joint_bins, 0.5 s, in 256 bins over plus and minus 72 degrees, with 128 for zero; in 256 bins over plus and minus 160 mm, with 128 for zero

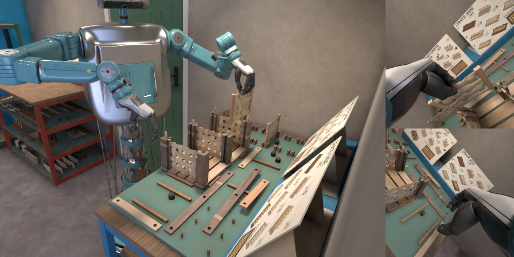R joints 88 43 -92 112 61 -57 42, 478 -102 280, 0 0 -100, 82 58 0, 50, tips 15 14 125, 21 79 126, 4 79 126. L joints 25 57 -3 132 41 -105 50, 419 378 346, 4 3 -100, -93 -37 -5, 1, tips 15 -37 124, 24 -52 126, 7 -54 125. Torso joints 420. Base. Camera 1197 -357 655, -77 48 -43, 52 86 2

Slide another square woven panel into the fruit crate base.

128 128 128 128 128 128 128 132 128 128 128 128 128 128 128 128 128 128 131 124 129 127 131 132 0 128 128 128 128 128 128 128 128 128 128 128 128 128
